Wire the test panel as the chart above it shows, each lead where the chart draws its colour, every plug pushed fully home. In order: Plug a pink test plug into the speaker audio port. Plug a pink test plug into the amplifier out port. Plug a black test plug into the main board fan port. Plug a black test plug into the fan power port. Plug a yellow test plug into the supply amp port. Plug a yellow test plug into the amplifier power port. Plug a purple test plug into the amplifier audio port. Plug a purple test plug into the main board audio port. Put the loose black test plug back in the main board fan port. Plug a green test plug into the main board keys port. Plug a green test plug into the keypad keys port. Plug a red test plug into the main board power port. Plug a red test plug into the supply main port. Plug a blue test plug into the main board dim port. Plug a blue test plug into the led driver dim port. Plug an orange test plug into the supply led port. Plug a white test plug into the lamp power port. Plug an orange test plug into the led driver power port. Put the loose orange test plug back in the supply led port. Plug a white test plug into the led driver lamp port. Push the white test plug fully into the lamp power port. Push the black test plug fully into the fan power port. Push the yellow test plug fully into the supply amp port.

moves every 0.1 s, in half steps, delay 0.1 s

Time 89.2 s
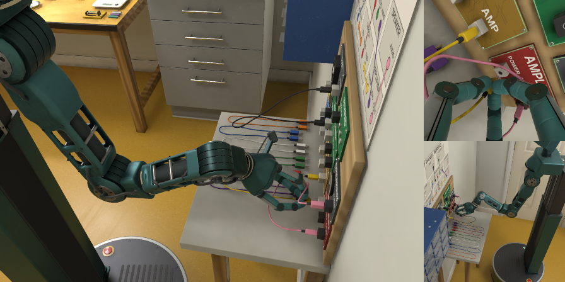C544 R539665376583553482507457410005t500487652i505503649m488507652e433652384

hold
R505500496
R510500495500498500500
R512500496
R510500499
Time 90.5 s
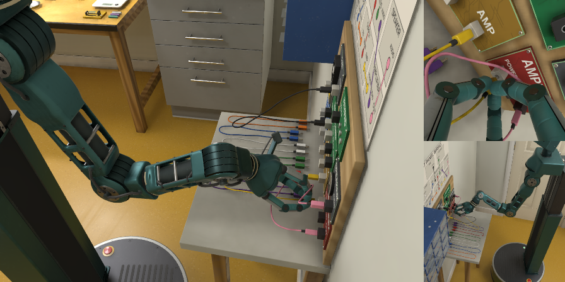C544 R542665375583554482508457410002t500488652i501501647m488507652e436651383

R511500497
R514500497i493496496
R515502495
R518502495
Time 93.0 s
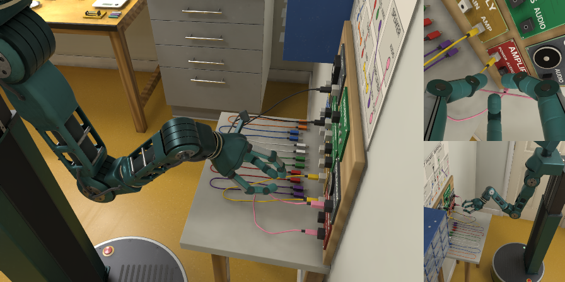C544 R523651379583553482508457410023t500480652i517510652m483510652e426653385

hold
R498500499t500503500i498499500m502499500
R485506502t500505500i496498500m504498500
R467512508t500505500
R440522517t500505500i496498500m504498500
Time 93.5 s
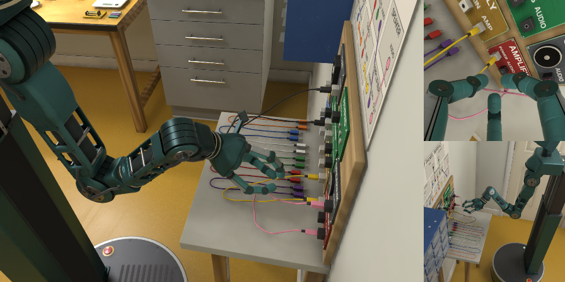C544 R521652379583553482508457410017t500484653i515508652m485509652e422654386

R419530524t500505500i496498500m504498500
R409534535t500504500i496498500m504498500
R416534551501498498500i496498500m504498500
R442528570t500503498i496498498m504498498
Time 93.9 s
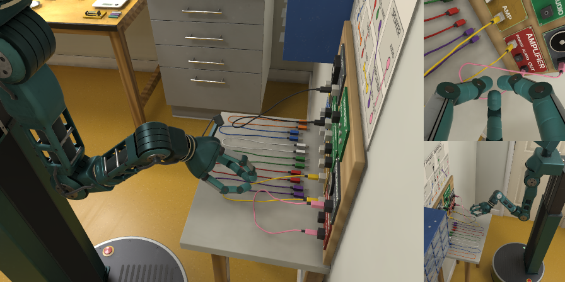C544 R505659385583553482508458410007t500489653i510506652m489506652e400654390

R477522582500498500500t500501500i499499500m502499500
R521518579
R557516564t500499501
R584518536
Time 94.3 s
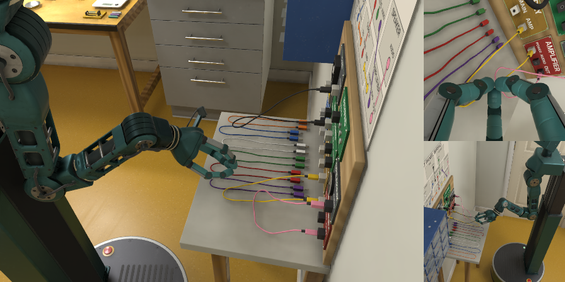C544 R503663402583553483509457410003t500491652i509505652m491505652e400654386

R596522509500498500500
R591528491
R578534481
R558538475
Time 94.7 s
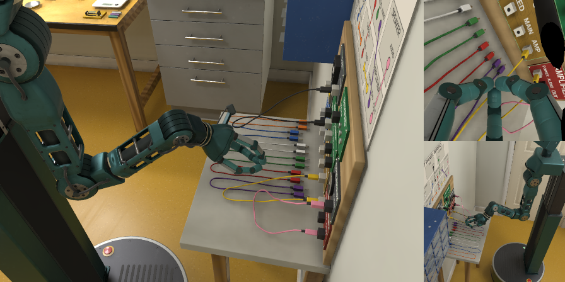C544 R522669403583553483509457410004t500490653i509505652m491505652e416655389

R542536474
R526524478
R515510484
R505504492
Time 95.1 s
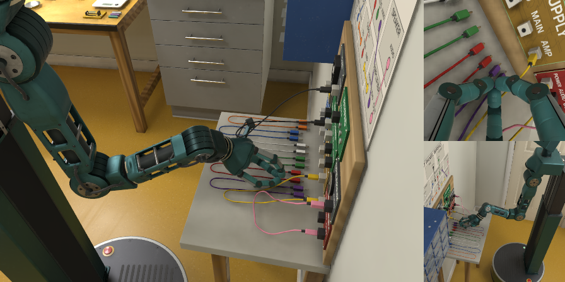C544 R530675399583553484509457410004t500490653i509505652m491505652e420654389

R500502496
hold
hold
hold
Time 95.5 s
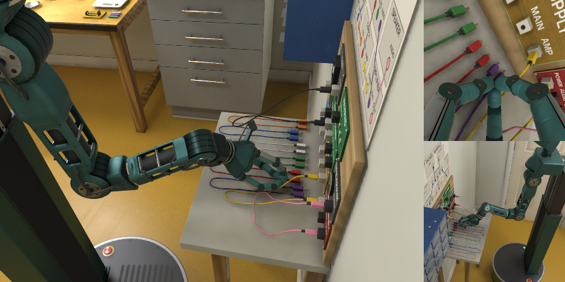C544 R530675398583553484509457410004t500490653i509505652m491505652e420654389

hold
hold
hold
hold
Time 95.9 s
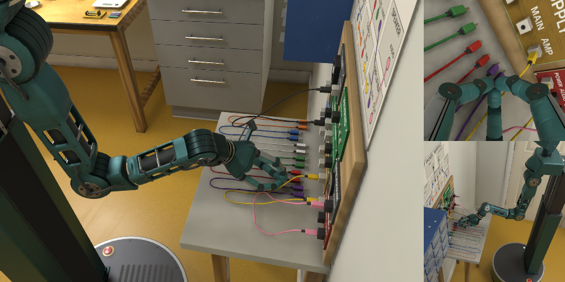C544 R530675398583553484509457410004t500490653i509505652m491505652e420654389

hold
hold
R504502500t500497500i502501500m498501500
R512506500500502500500
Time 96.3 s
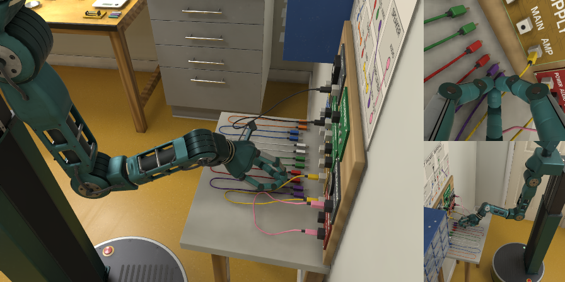C544 R530675398583553484510457410004t500490653i509505652m491505652e421654389

R519510500500504500500t500494500i505503500m495503500
R522514499502506501500t500498500i502501500m498501500
R524516496t500496500i504502500m496502500
R525518494500502500500t500498500
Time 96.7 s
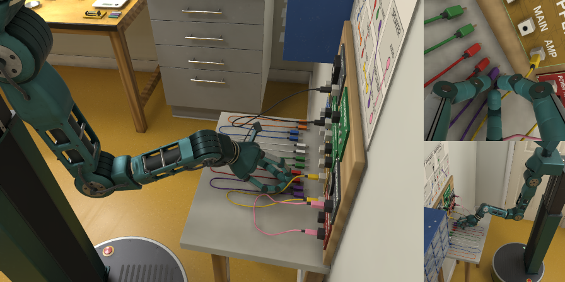C544 R535678397582553481507458410013t500485653i512507652m488507652e424654389

R525512494
R523508493
R520504494m498501501
R515502498
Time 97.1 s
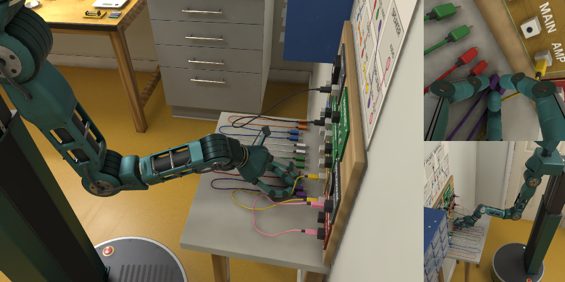C544 R539680396583553481506458410016t500483653i514508652m487508652e428653389

R510502499
Rt500503500i498499500m501499501
R503506499t500503499i497498499m503499499
Rt500505498i495497497m505497497
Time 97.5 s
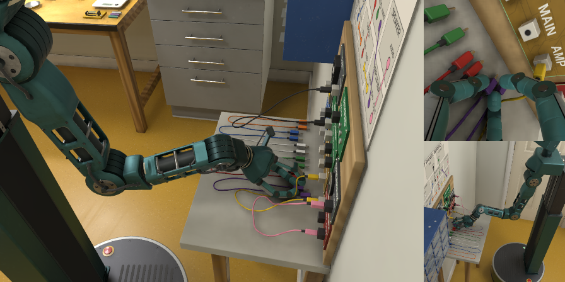C544 R541680396583553481506458410015t500485653i514508652m487508653e429653389

R500508500t500501500i497498500m501500500
R502510501t500499500m499501500
Rm498501501
R499508502i497498501
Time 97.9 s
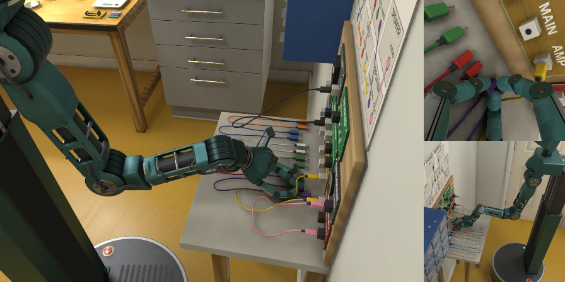C544 R541680396583553481506457410011t500485652i511506652m488507652e429653389

R496500502i496498500
R492490502i496498500
R486476503i495497500
R483464504
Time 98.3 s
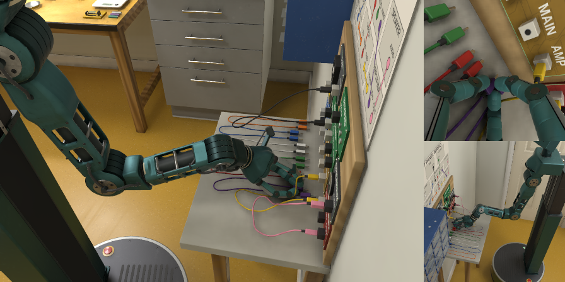C544 R540679396582553481507458410010t500484652i507504652m487508652e428653389

R488474504i495497500
hold
Rt500503499i495497497m505497498
Rt500502500i498499499m502499500
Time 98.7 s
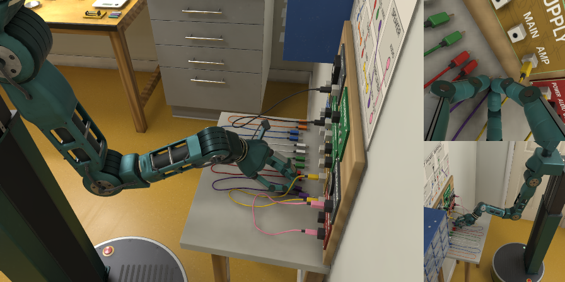C544 R538675397583553481507458410006t500484652i502501653m486508652e428653389

Rt500504500i499499500m504498500
Rt500504501m503498501
R497494501t500505500m504497500
R492484502t500506500m505497500
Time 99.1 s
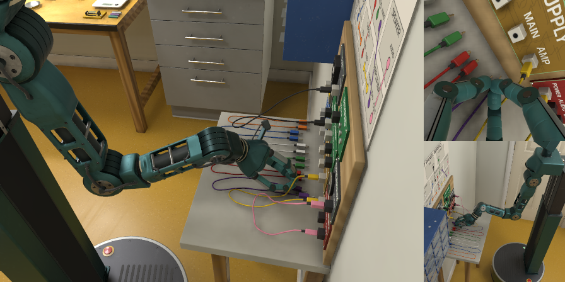C544 R538675397583553481506458410003t500487653i502501653m489507653e428653389

R478474505t500507499m506496499
R461462509494500501500t500507499m507496499
R439460514489498503500t500508498m508495498
R416468520482498505500t500509498m508495498
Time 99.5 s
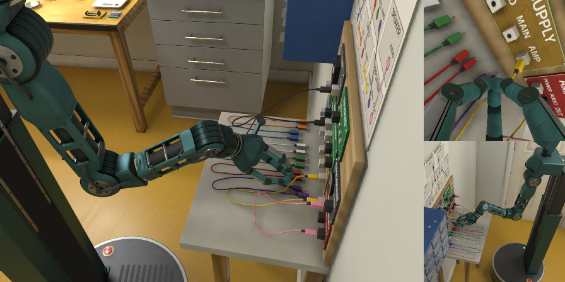C544 R532668398582553480507455411000t500490654i504502654m491505655e423654389

R400478520477498507500t500506498i495497498m506496497
R392484514471498508500t500505498i497499498m504497497
R396490493470498507500i499499498
R400494470469496509500
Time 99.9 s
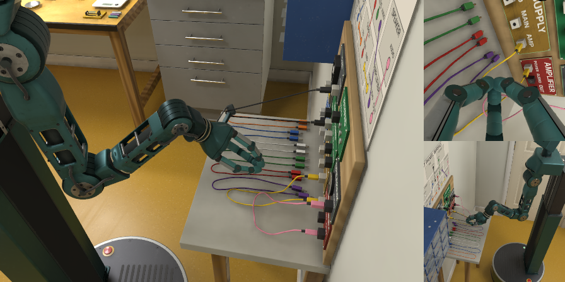C544 R509664400579554470512439421000t500491655i505503655m492505655e410655388

R421492441468496506500
R460498418470496507500t500506497i495497497m506496497
R505506406469498509500t500507496i494496496m508495496
R547508414469498509500t500507496i493496495m508495495
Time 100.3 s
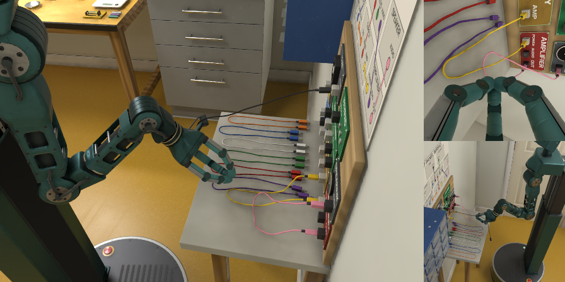C544 R498663387578550462516426435000t500492654i506504654m493504654e401654387

R579510431469498509500t500508496i492495495m510494495
R600510450470498510500t500511494i488493492m513492492
R605510465473500509500t500513493i486492491m515491490
R603508475475498506500t500512494i487492492m514492491
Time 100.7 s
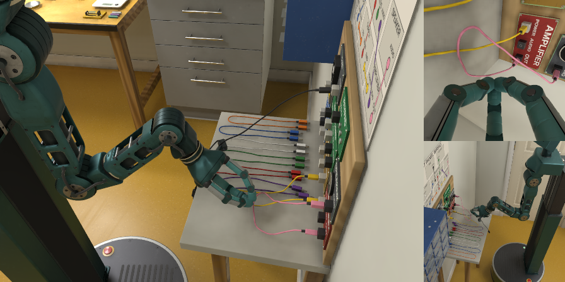C544 R515665373575546453523415453000t500493654i506503653m494504654e420654389

R592506482482498503500t500513493i485492491m515491490
R575504486489500503500t500517491i479488487m521488487
R554500489i478487486m521488486
R535500494
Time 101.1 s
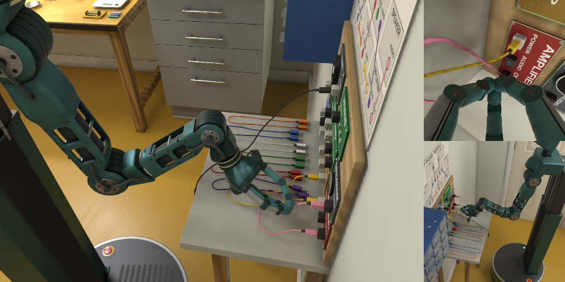C544 R532666369574542448525410464000t500493654i505503654m494503654e434652389

R519500496
hold
hold
hold
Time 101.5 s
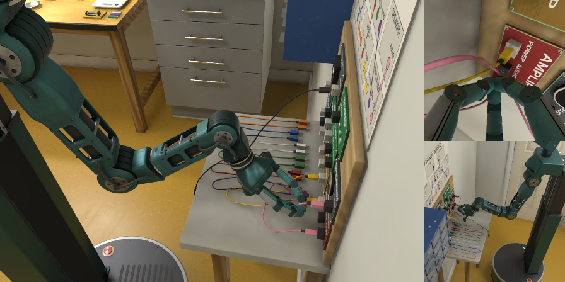C544 R536666368574542448525410463000t500493654i505503654m494503654e436651389

hold
hold
R501500503
hold
hold
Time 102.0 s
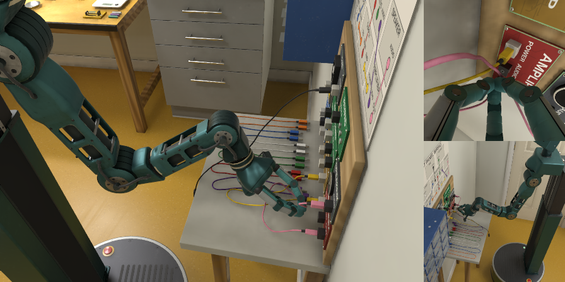C544 R536666368574542448525410463000t500493654i505503654m494503654e436651389

hold
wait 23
R485498502506500499500i479488486m520489486
R465496506512500496500t500511494i486492491m513492491
R436494512523502493500t500502497i497498496m503498496
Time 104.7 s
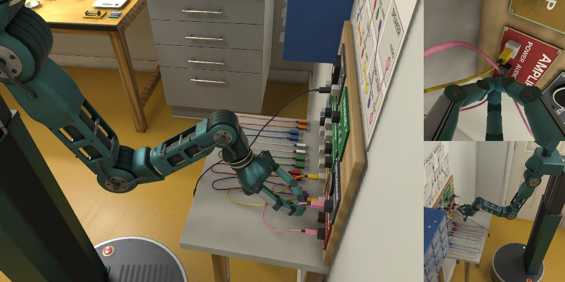C544 R534666369575543449524411461000t500493654i505503654m494504654e433652389

R414490517537502490500t500498498i503502498m498501498
R400488520549504486500t500498499
R398486519557504484500
R409484516563504483500
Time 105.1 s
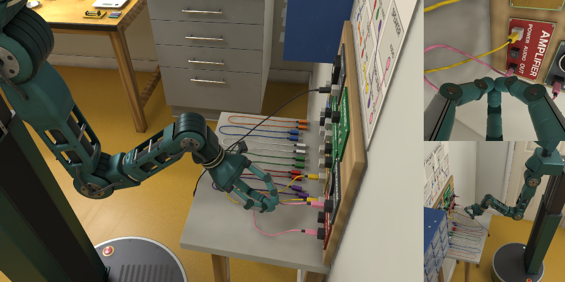C544 R515664373577550461517425436002t500490652i508505652m492505652e414655388

R429484512560506483500
R457488508549504486500
R481492504532502490500
R496496500516502493500
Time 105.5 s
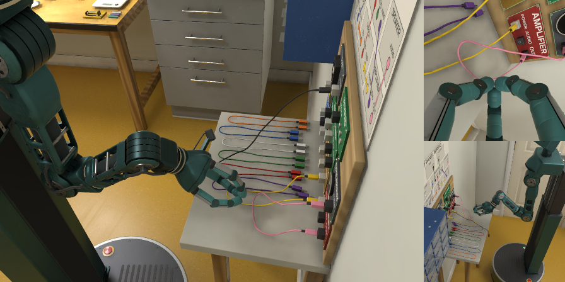C544 R502661376582553480508454412003t500490653i508505652m492505652e402654392

hold
hold
hold
hold
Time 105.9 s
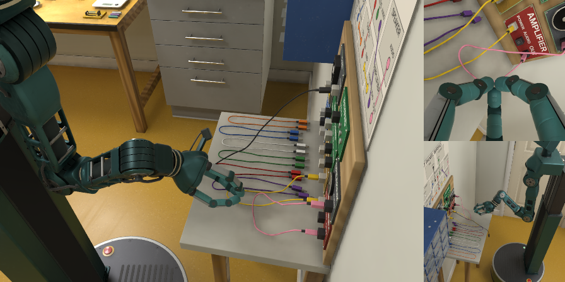C544 R502661376583552481506458410003t500490653i508505652m492505652e402654392

hold
R487502506502502508500
R476504516504504517500
R469506537504506524500
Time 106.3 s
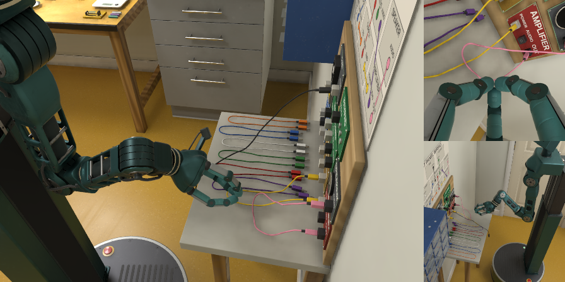C544 R499661378578559481508460409003t500490653i508505652m492505652e402654392

R473506561505508527500
R488504582503510521500
R509502595501512513500
R525500599499512502500
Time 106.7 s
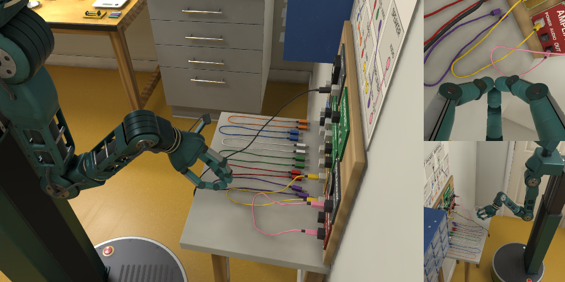C544 R497662393569569476506462408003t500490653i508505652m492505652e405655388

R538500593497512493500
R551496572496510483500
R558494546496508476500
R549494519496506476500
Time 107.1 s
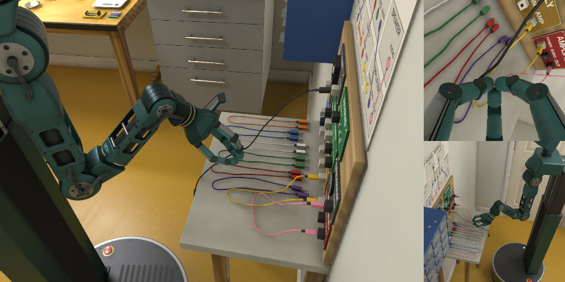C544 R508661409574559467493458409003t500490653i508505652m492505652e413655389

R536496504496504481500
R518498497
hold
R501500498
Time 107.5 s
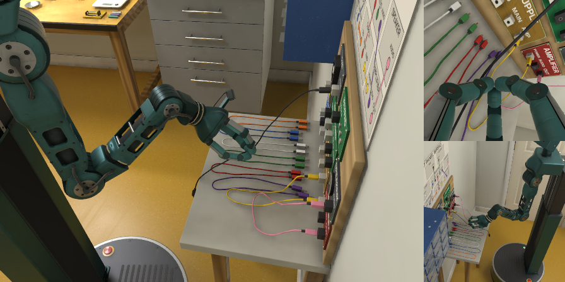C544 R512661409577554465489458410003t500490653i508505652m492505652e413655389

hold
hold
hold
R513506499
